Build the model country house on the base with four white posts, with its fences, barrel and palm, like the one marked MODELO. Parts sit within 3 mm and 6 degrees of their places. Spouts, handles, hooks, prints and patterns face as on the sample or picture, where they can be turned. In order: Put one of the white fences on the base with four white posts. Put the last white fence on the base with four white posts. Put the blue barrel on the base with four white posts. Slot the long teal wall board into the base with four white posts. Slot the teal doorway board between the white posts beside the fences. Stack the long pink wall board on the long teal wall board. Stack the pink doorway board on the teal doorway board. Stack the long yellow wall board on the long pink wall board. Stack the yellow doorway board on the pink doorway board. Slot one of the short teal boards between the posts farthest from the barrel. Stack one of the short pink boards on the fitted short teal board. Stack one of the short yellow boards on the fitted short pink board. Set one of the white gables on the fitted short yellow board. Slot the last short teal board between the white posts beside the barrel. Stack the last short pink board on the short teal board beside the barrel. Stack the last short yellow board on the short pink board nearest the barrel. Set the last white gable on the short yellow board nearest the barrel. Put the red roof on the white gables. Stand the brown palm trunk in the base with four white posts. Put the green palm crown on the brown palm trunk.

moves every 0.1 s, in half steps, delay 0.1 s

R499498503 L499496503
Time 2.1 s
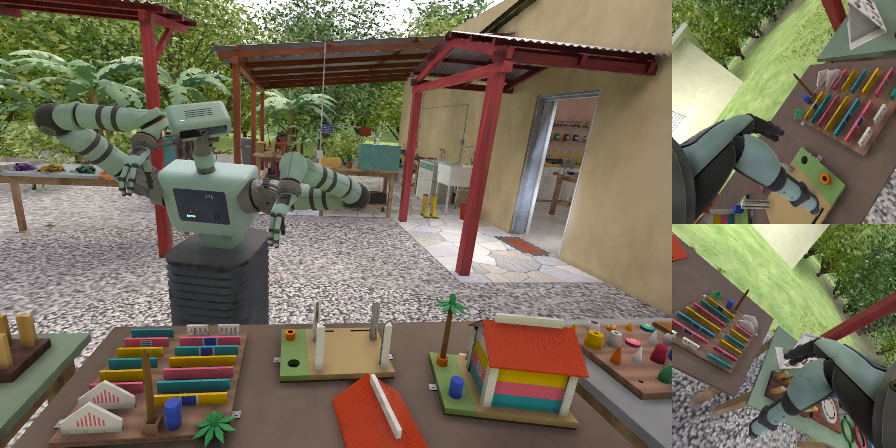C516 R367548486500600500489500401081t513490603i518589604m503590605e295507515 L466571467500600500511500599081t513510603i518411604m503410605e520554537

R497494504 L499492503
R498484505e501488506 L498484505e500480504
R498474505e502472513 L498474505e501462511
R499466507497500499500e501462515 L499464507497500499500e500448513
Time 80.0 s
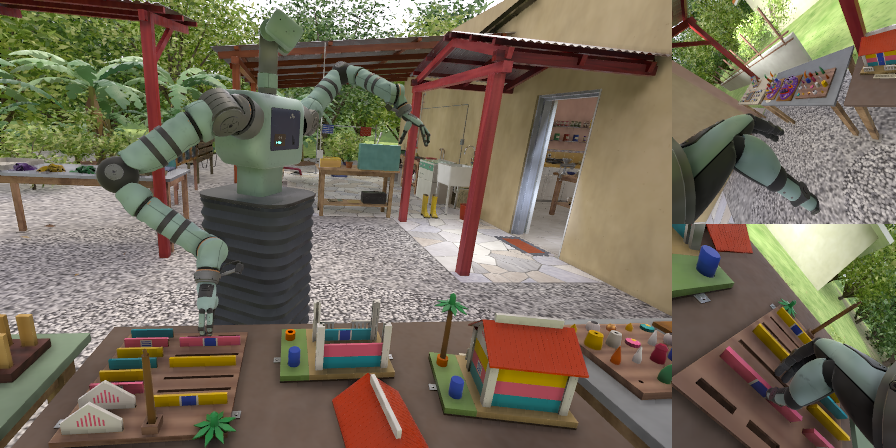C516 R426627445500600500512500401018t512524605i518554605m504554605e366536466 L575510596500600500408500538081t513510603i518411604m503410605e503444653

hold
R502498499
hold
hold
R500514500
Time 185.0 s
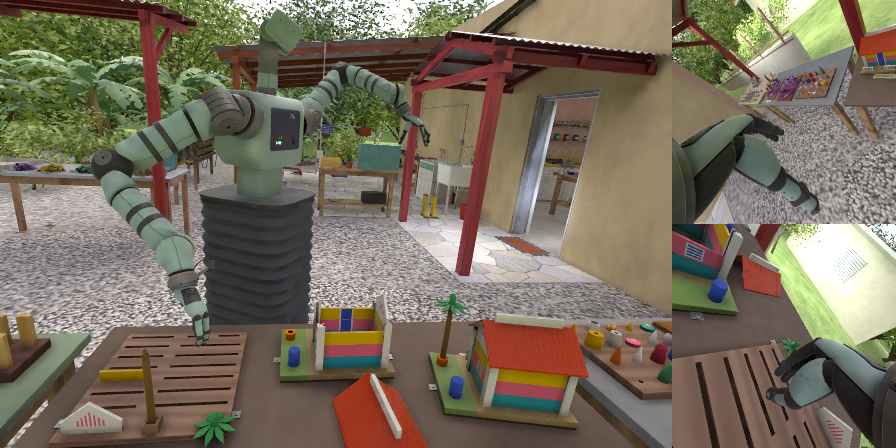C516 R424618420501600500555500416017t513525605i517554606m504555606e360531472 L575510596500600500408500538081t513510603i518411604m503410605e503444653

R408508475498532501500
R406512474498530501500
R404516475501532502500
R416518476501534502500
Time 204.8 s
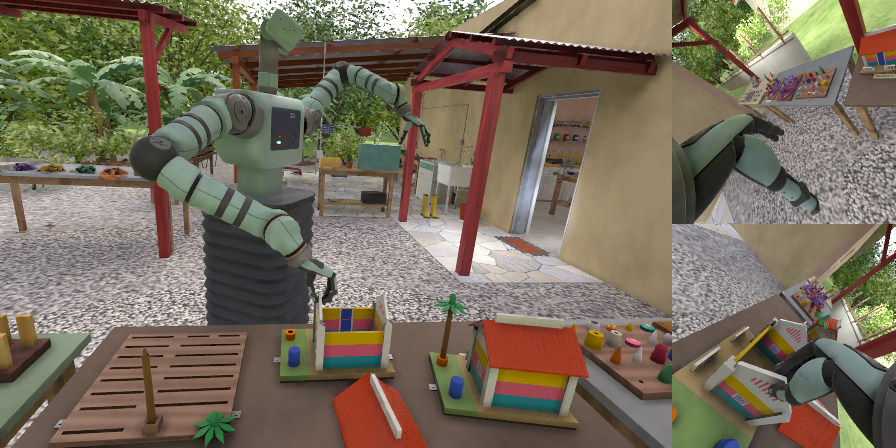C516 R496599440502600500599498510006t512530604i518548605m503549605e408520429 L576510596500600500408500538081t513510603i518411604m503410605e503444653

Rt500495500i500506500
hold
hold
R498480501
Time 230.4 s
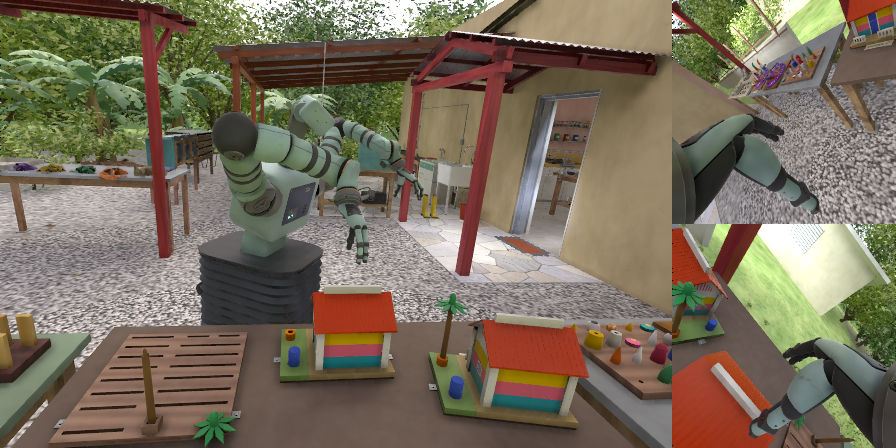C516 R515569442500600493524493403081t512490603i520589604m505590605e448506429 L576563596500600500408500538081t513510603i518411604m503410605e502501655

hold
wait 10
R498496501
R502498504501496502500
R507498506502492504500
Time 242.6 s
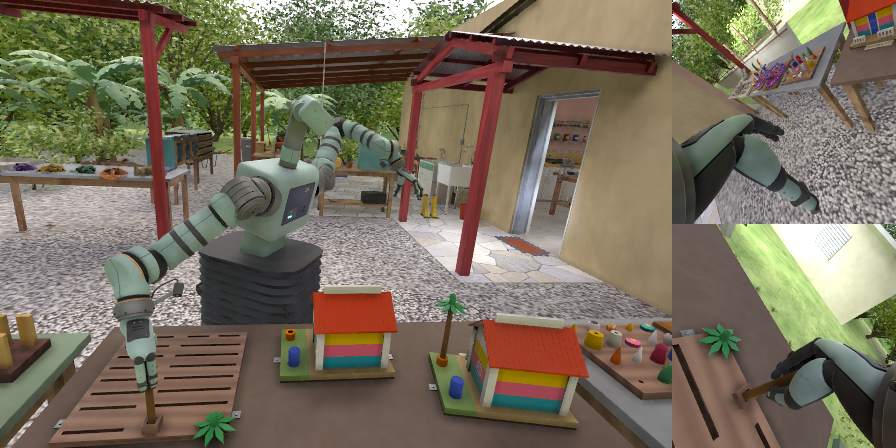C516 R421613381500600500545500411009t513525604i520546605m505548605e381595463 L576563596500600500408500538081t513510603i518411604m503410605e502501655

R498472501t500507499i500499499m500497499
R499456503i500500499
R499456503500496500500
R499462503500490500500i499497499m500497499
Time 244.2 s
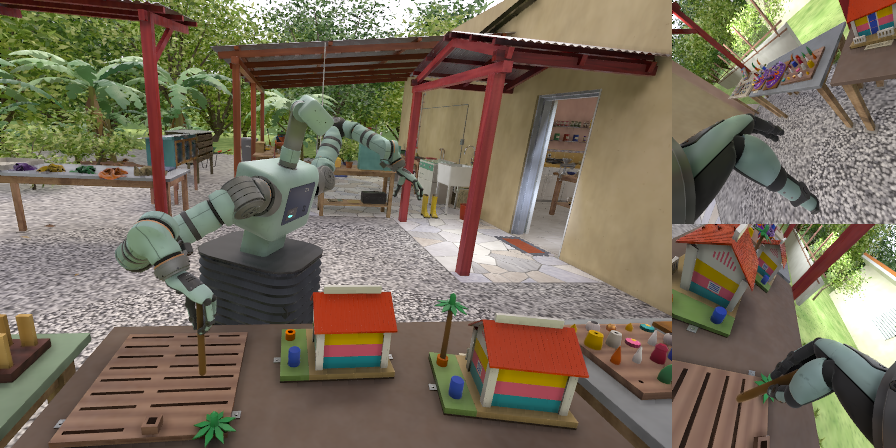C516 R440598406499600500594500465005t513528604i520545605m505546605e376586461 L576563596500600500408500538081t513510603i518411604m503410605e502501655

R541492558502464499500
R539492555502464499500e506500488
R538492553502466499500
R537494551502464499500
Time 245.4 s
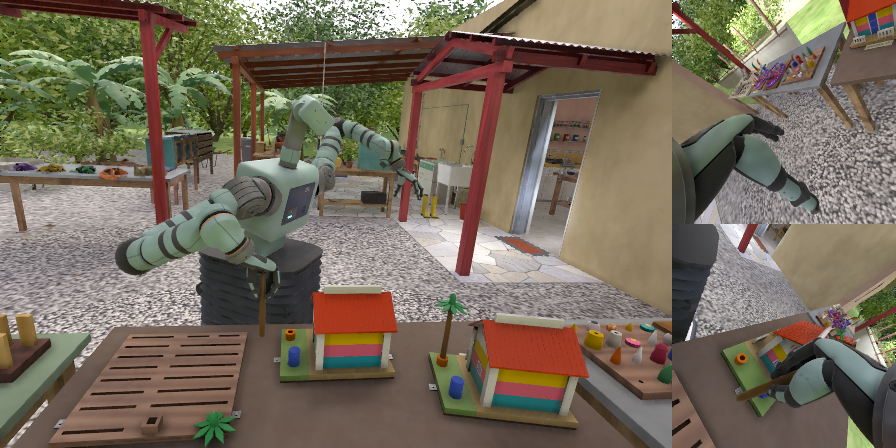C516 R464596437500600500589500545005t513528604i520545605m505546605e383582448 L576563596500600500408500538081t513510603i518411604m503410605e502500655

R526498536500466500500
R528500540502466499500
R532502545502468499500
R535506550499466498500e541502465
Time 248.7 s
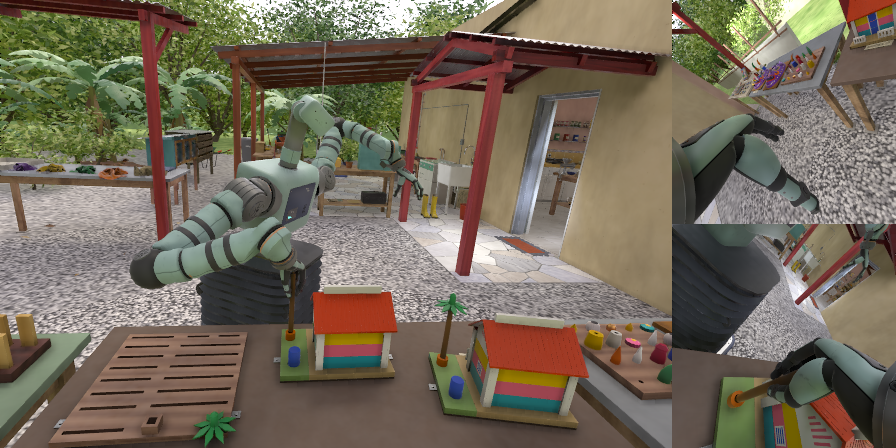C516 R477604455500600500555500584005t513528604i520545605m505546605e398583435 L576563596500600500408500538081t513510603i518411604m503410605e502501655

hold
R498504501501500497500
R498510501
R498512501501500497500
R498512501i498495498m500496498
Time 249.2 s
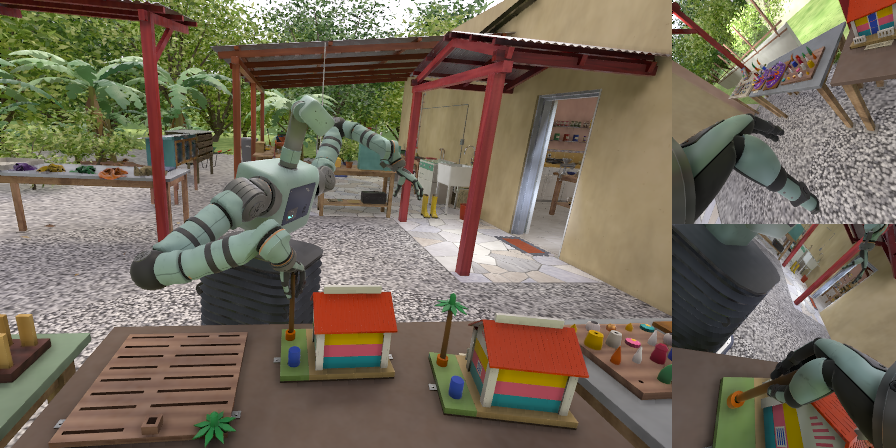C516 R477605455502600500555499584005t513528604i520545605m505545605e398585436 L576563596500600500408500538081t513510603i518411604m503410605e502501655

hold
R499508498
hold
hold
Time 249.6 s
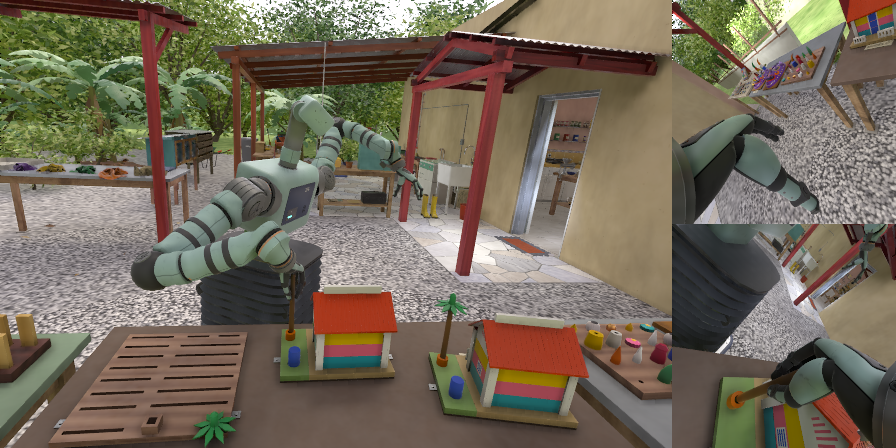C516 R477606455502600500555498584005t513528604i519545605m505545604e398586437 L576563596500600500408500538081t513510603i518411604m503410605e502501655

R499514498
R499520498e503520512
R500524500
R500528500
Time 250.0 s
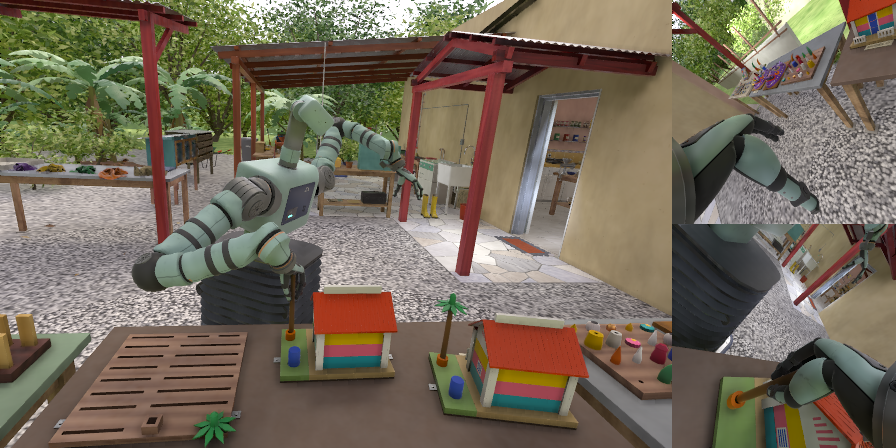C516 R478607455502600500555498584005t514527604i519544604m505544604e398587438 L575563596500600500408501539081t513510603i518411604m503410605e502500655

R501532497
R500538496
R500542496
R501502493
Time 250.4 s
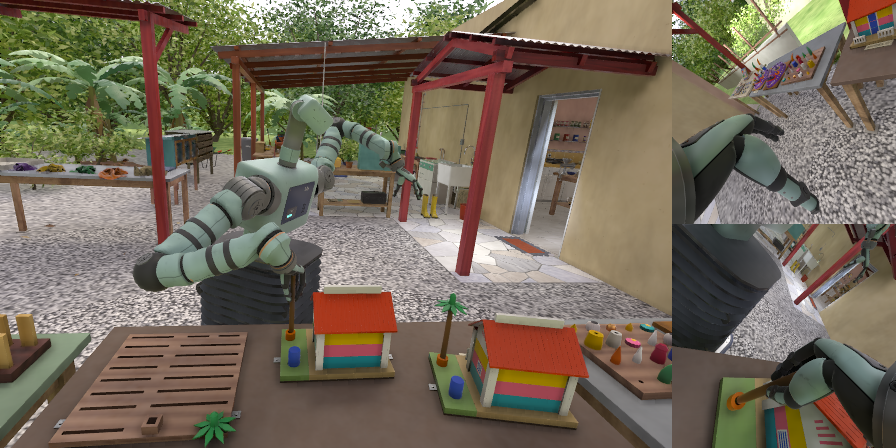C516 R478607456503600499555499584005t514526605i519543604m505543603e398587438 L575563597501600499408501539081t513510603i518411604m503410605e503500655

hold
hold
hold
R496504502499500498500
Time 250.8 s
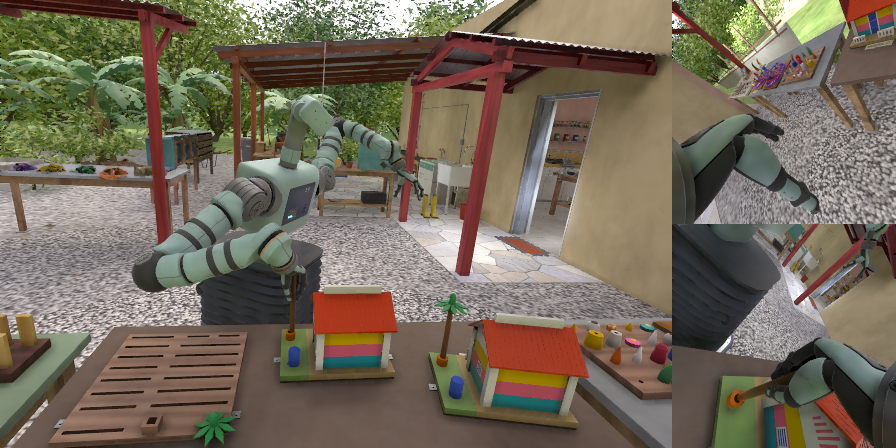C516 R478607455502600500555499584005t514527605i519545605m505544604e398586437 L576563596500600500408500538081t513510603i518411604m503410605e502501655

R498504501 L498498501
R500500500500500500500
R500496500498500501500
R496494500
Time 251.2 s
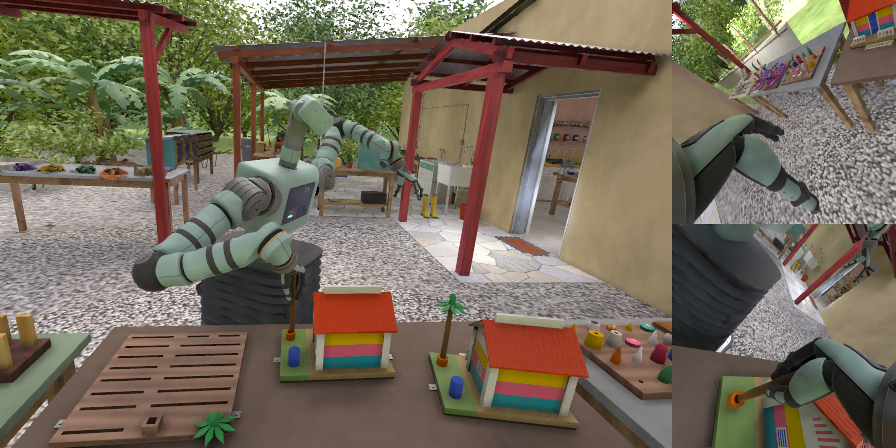C516 R478607455502600499555500584005t514527605i519545605m505544604e398586437 L576563596500600500408500538081t513510603i518411604m503410605e502501655

R494494501498500501500
R495494503t499509497i500496499
hold
hold
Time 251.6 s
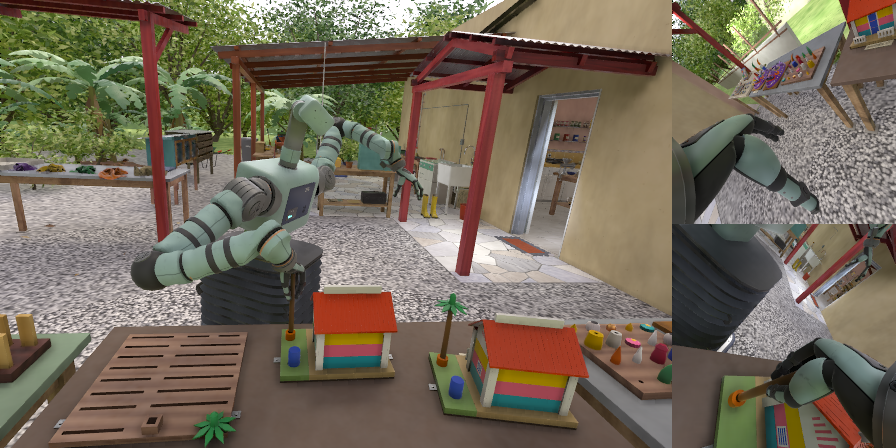C516 R477606455501600498555501584005t514527605i520545605m505545604e398585437 L576563596500600500408500538081t513510603i518411604m503410605e502501655

hold
R498502501
R497504499502500499500t500510497m500496498
R497506499
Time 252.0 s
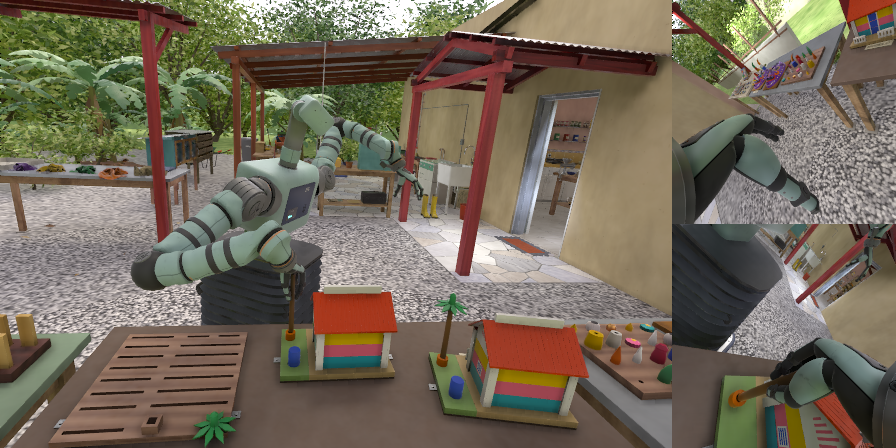C516 R477607455501600499555500584005t514527604i520545605m505545604e398585437 L576563596500600500408500538081t513510603i518411604m503410605e502501655

R498506501
R500506500
R500506500t501511497i498496498
hold
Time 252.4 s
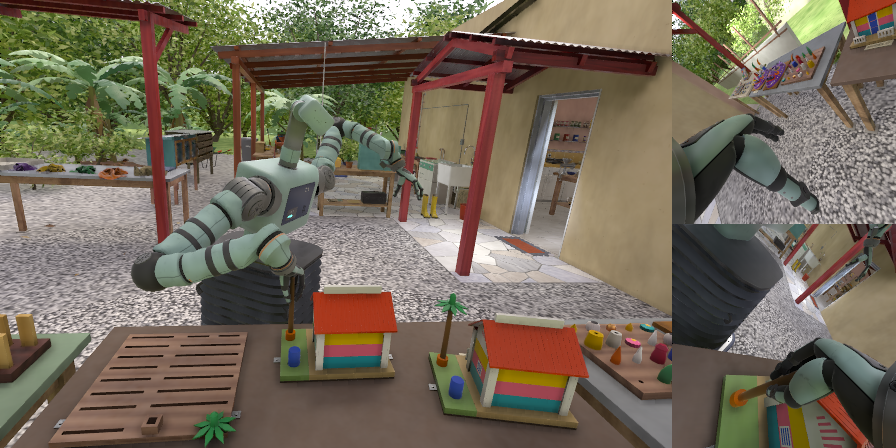C516 R477608455501600499555500584005t514527605i520545605m505545604e398586438 L576563596500600500408500538081t513510603i518411604m503410605e502501655

hold
R498508501
R499516503
R501518502
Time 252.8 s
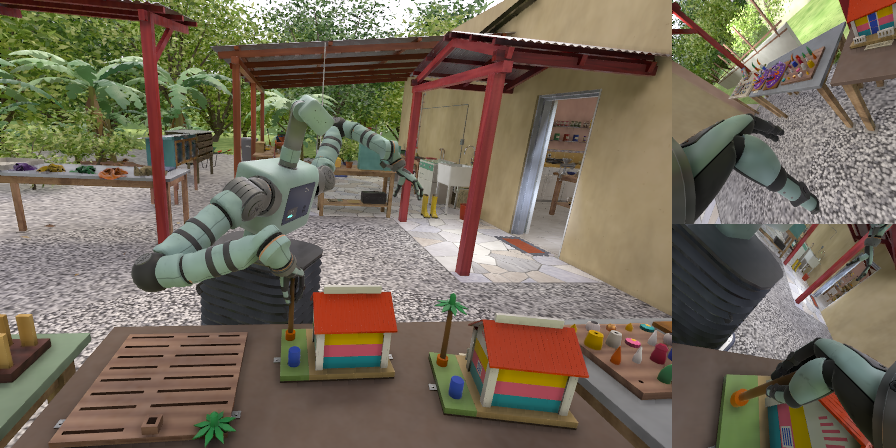C516 R477609455501600499555500584005t514527605i519545605m505544604e398587438 L576563596500600500408500538081t513510603i518411604m503410605e502501655

R500518500e503520512
R500518500e502520513
R501518502e501516511
Re502512508
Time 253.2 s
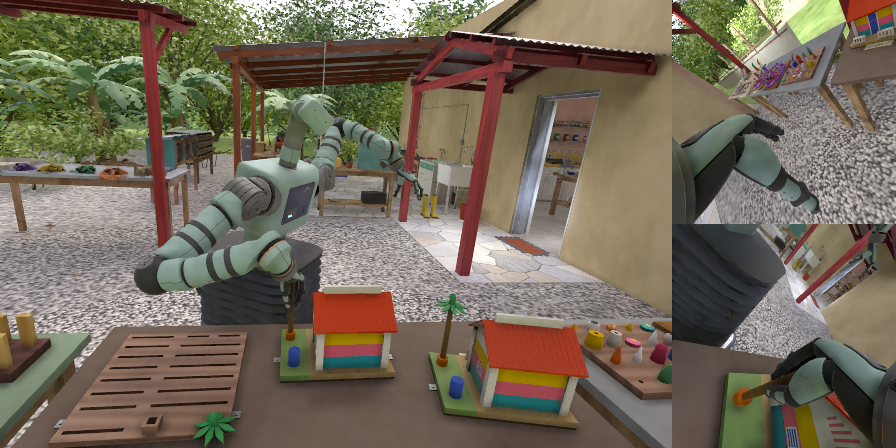C516 R478613455501600499555500584005t514526605i519545605m505544604e398590440 L576563596500600500408500538081t513510603i518411604m503410605e502500655

R498506501
hold
hold
R500508500
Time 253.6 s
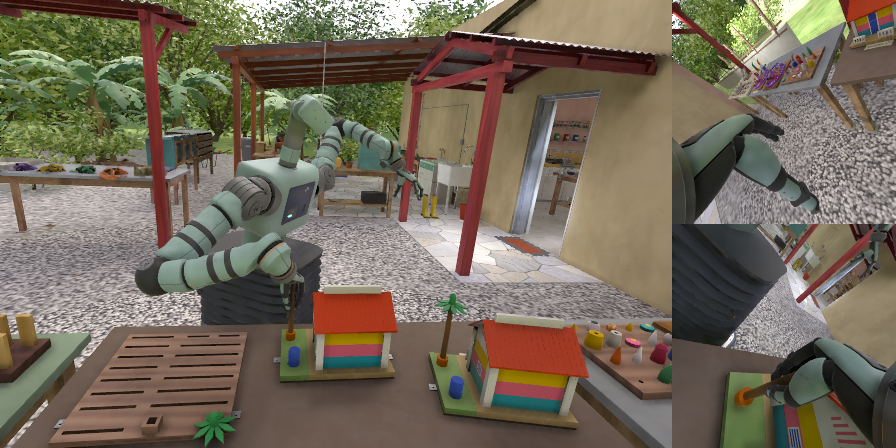C516 R477613455501600499555501584005t514526605i519545605m505544604e398590440 L576563596500600500408500538081t513510603i518411604m503410605e502500655

R497512499
R497516499
R497516499
hold
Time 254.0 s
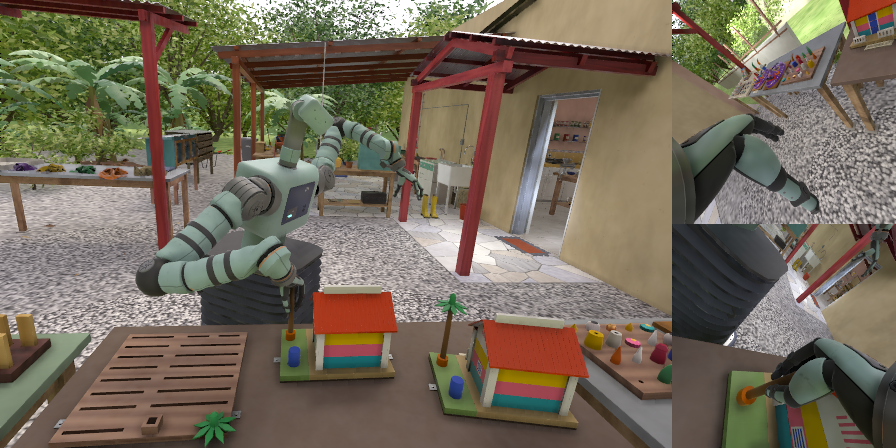C516 R477615455501600499555500584005t514526605i519544605m505544604e397592442 L576563596500600500408500538081t513510603i518411604m503410605e502500655

hold
R499510498
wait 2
R497502499
R496494497t499509497i500497499m500498499
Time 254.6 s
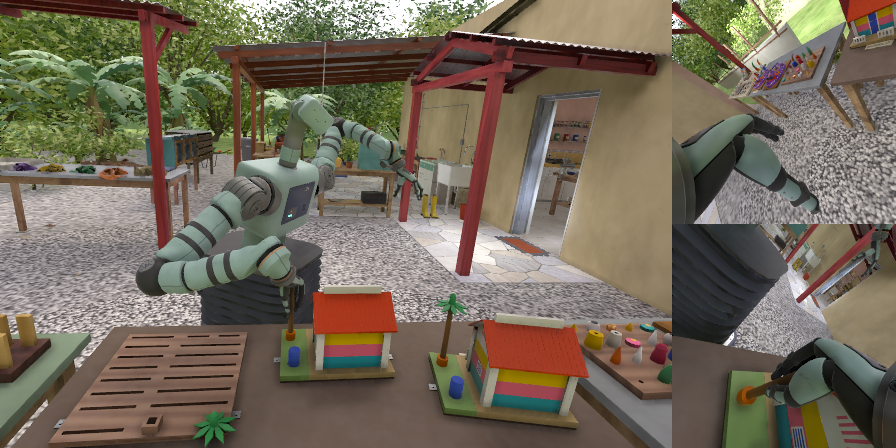C516 R477615455501600499555500584005t514526605i519545605m505544604e398592441 L576563596500600500408500538081t513510603i518411604m503410605e503500655

R496492497t500503499i500499499m500499499
Rt500499500i499500500m500500499
R496494502t500498500i499501499m500501499
Rt500497500i500501500m500501500
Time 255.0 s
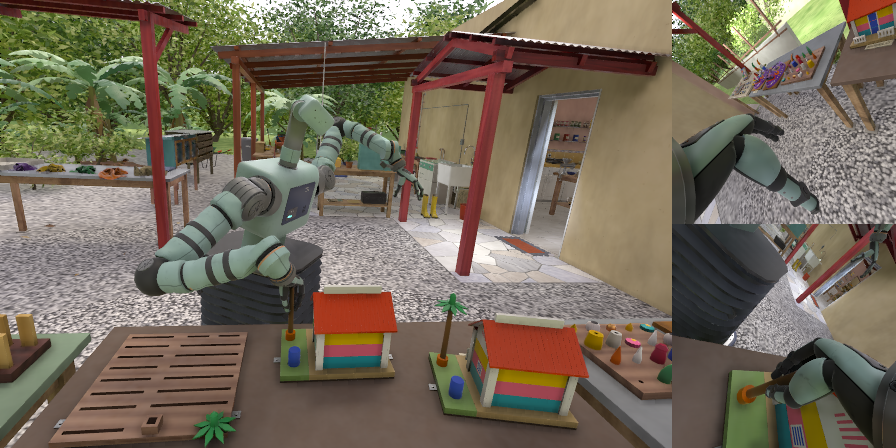C516 R477614455501600499555500584008t514526605i519546605m505546604e397591441 L576563596500600500408500538081t513510603i518411604m503410605e502500655

Rt500497500i500502500m500502500
Rt500495500i500507500m500507500
Rt499493500i500512501m500512501
Rt499496500m500511501
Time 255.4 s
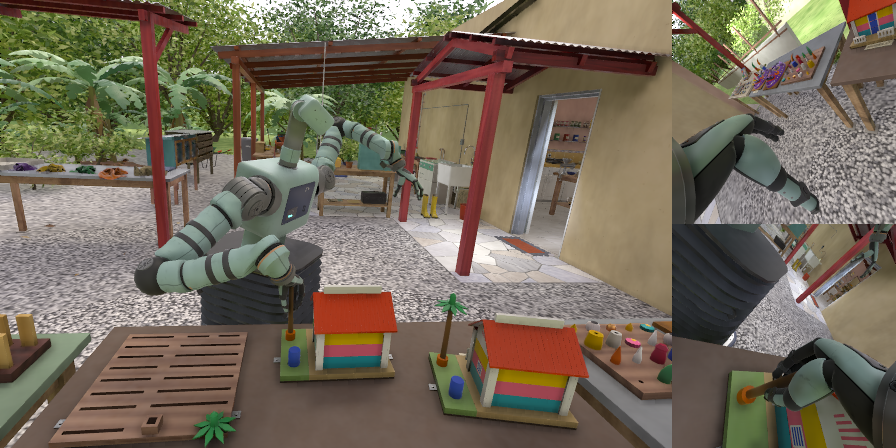C516 R477614455501600499555500584020t514520605i519553605m505552604e397591441 L576563596500600500408500538081t513510603i518411604m503410605e502500655

hold
Ri501503500
R498496501
R498478501t499501500
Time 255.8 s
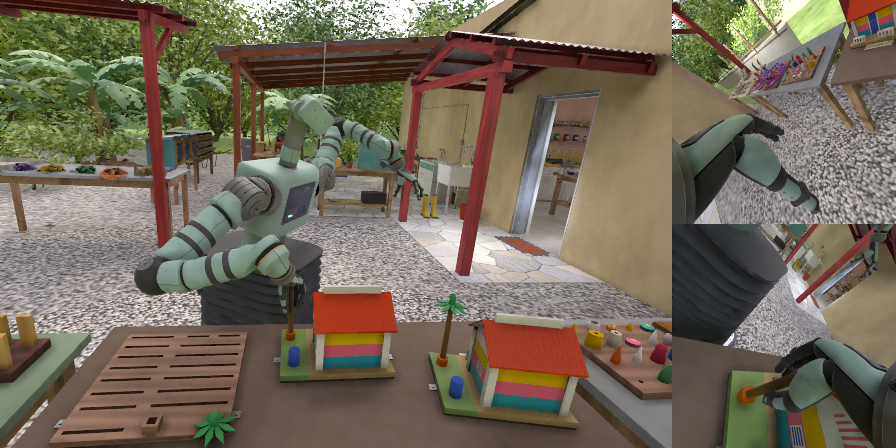C516 R477614455501600499555500584028t513518605i520559606m505559605e397590441 L576563596500600500408500538081t513510603i518411604m503410605e502500655

R498452501e507472477
R498428501e509456467
R498410501e510440460
R496410497500506500500e507442468
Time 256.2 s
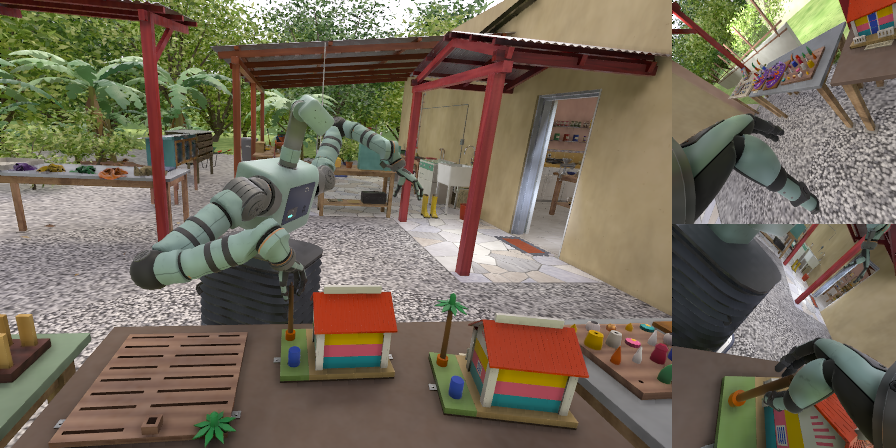C516 R477600455501600499555500584028t513519605i520560605m505559605e398581434 L576563596500600500408500538081t513510603i518411604m503410605e502500655

R495424494500514500500
R488450475502524499500
R479478450502530499500
R474504435500532500500
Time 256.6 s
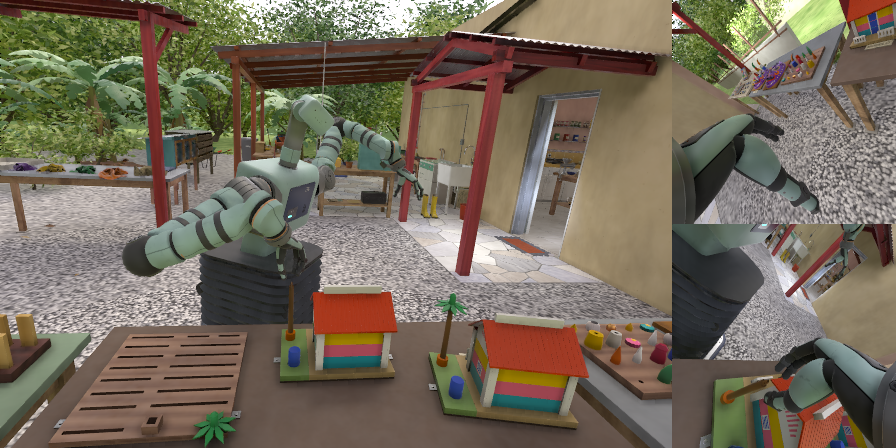C516 R474589449501600499568500574028t513519605i520560605m505559605e394575434 L576563596500600500408500538081t513510603i518411604m503410605e502500655

R472520427501532502500
R470528423501532502500
R470534422500532500500e484534532
R469536420498534501500e490536529
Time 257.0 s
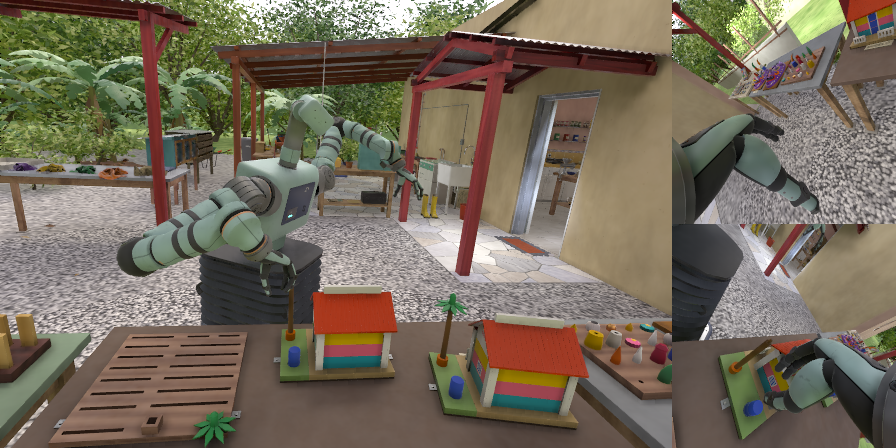C516 R469594434501600500582499557028t513519605i520560605m505559605e389578440 L576563596500600500408500538081t513510603i518411604m503410605e502500655

R469536415498534501500e495530522
R465538412498532501500e502526514
R465538412498530501500e505526511
R467538412498526501500e513526505
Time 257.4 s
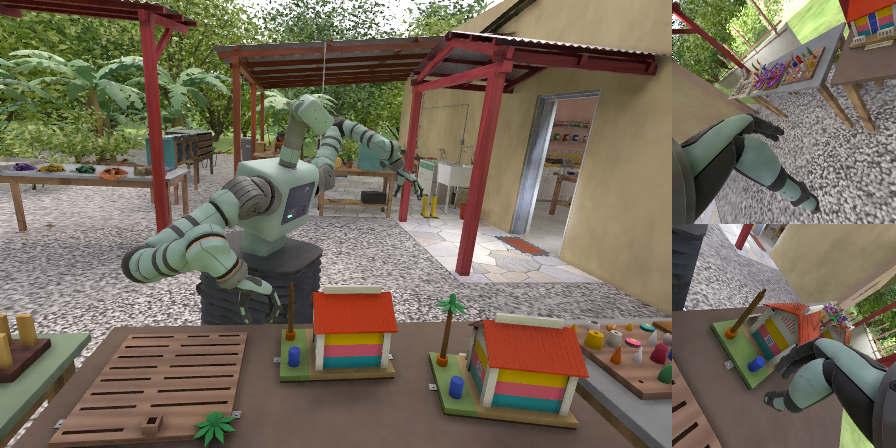C516 R461603413501600501594499533028t512519605i520560605m505559605e388586445 L576563596500600500408500538081t513510603i518411604m503410605e502501655

R468538413498524501500
R466540414498524501500
R466542414498526501500
R471544421498530501500
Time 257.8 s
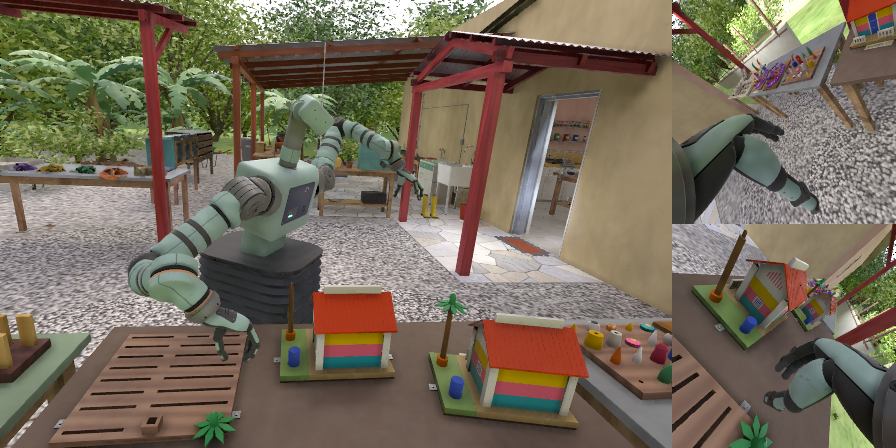C516 R455611396501600501598499517028t512519605i520560605m505559605e391589445 L576563596500600500408500539081t513510603i518411604m503410605e502500655

R474546431498532501500
R481542451496526502500e528530502
R490536474496516502500
R495522489498508501500
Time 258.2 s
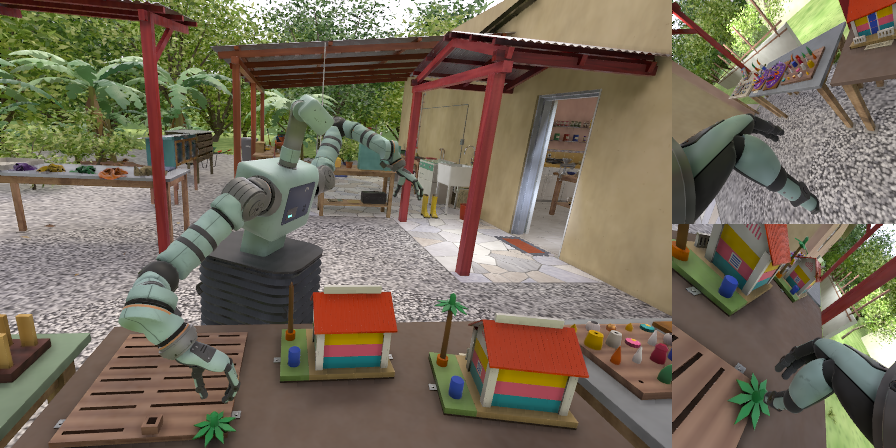C516 R450622382501600500600499496028t512519605i520560605m505559605e398595444 L576563596500600500408500538081t513510603i518411604m503410605e502500655

hold
R498500501
hold
hold
